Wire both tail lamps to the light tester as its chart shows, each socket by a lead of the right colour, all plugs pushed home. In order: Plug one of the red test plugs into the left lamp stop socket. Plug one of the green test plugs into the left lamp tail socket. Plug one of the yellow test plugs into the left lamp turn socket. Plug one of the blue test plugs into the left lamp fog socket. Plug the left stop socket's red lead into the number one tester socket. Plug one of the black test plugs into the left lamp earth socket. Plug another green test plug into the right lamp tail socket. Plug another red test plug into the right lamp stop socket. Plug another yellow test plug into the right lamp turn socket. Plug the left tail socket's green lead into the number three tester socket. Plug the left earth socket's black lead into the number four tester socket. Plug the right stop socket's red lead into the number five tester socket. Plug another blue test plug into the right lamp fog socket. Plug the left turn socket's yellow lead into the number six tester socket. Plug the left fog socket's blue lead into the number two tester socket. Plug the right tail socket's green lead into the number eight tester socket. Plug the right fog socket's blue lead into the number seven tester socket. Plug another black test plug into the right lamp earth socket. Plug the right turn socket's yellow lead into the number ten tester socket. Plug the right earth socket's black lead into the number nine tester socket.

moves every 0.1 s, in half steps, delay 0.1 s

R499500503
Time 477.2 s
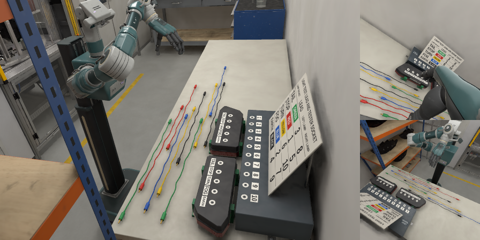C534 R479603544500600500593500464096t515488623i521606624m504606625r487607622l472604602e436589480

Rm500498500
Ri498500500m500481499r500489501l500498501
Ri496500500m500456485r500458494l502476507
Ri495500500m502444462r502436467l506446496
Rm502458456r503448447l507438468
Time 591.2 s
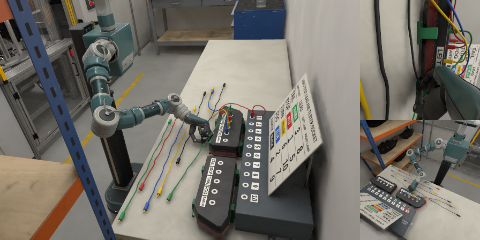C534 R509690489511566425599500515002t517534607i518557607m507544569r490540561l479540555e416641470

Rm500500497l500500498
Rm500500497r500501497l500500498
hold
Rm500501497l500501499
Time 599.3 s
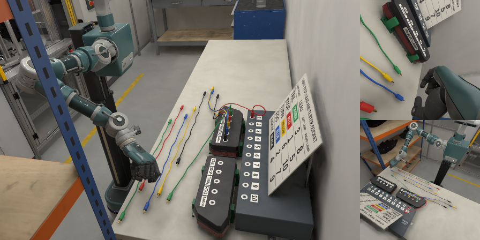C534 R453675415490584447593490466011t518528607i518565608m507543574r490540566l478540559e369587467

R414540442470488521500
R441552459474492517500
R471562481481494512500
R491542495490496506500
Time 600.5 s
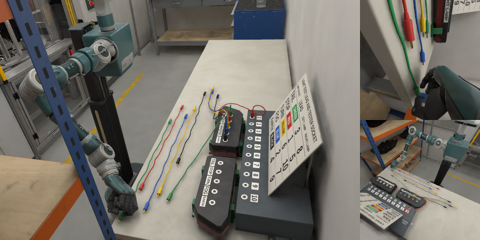C534 R433695400482566427597499475008t518530606i518564607m506543574r490540565l478540559e371597464

R499504503t501499500
Rt501499501l501499501
Rt501498501
Rt501501501i500497500
Rt501504500i501495500
hold
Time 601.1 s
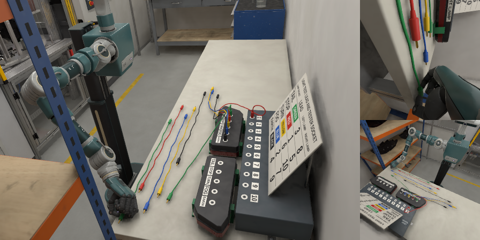C534 R433696400482566427597499475007t517531606i518563608m506543575r490540567l479539560e372598464

Ri501495500
Rt500502500i500495500
R500506504501500502500t500498500i500498500
Rt501504498i501495497m500500498r500500498l500501499
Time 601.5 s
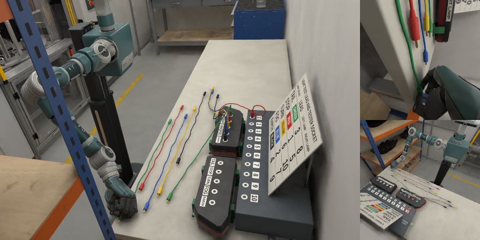C534 R434696399482566427597499475002t517534606i518559608m506543575r490540567l479539560e372598464

Rt502511494i502489493m500500497r500500497l500500497
Rt502517491i503485491m500500497l501500497
Ri503485491m500500497r500500497l501500497
Rt502517491i503483491m500500497r500500497l501501497
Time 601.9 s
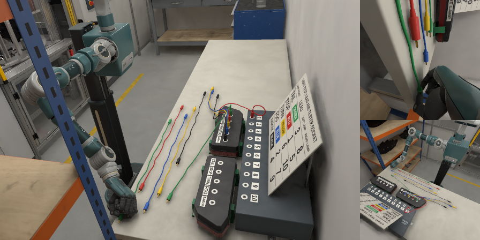C534 R434696399482566427597499475001t517535605i519559607m507543572r490540564l479539557e372598464

Rm500500497r500500497
Ri503483490m500500497r500500497l500500498
R498506505m500500497r500500497l500500498
R498504505
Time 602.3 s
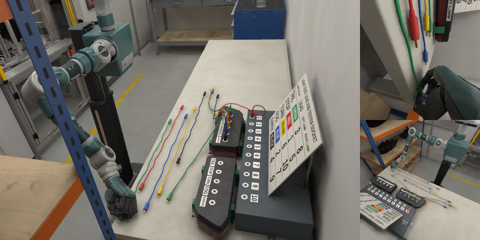C534 R434696399482566427597499475001t517535606i519559608m507544568r490540560l479540554e372598464

R499494503t503517490m500500497r500501498l500501498
R500480504
R500464504t502515491i503484491m500500497r499501498
R500458504t501511494i502489494m500501498l500501499
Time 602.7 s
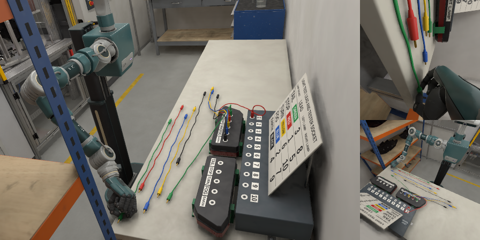C534 R434695399482566427597500475001t518535606i518558608m507544565r491540558l479540552e371597464

R499472503t500507496i501492496m500501498r500501498
Rm500501499l500501499
R501498502r500502499
hold
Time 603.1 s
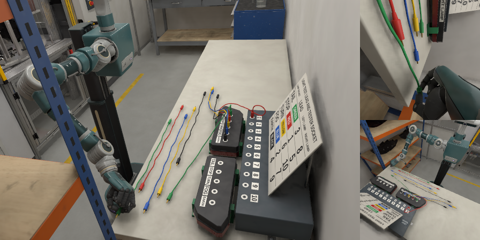C534 R433689400482566427597500475002t518534606i518558608m507545563r490541556l478542551e369594466

R507494506501502497500
R537472522515508488500
R573450538532514479500
R599446549539516474500t501509495i502492495
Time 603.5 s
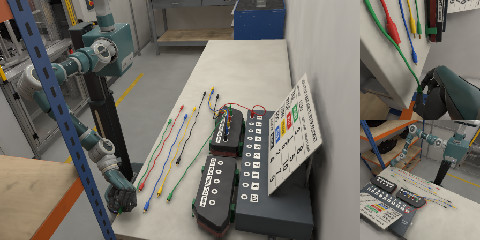C534 R436688401482570431596497472002t518534606i518558608m507545562r490543556l478542551e369593466

R607456552540518471500t501508496i502492496
R609464551540518471500
R608466550541518473500i501491495
R606466550539518474500i501492496
